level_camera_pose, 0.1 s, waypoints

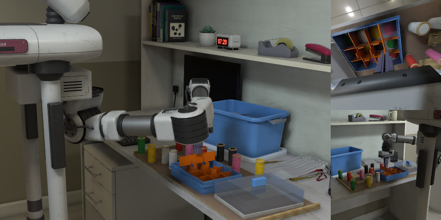R 120 475 1501, 0 100 0, -48 0 88, 2. Base. Camera 579, 0 22 98, 100 -1 0
R530619625500600500452500588002 B500500500

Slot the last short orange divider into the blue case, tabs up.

R530622625501600500452500588004
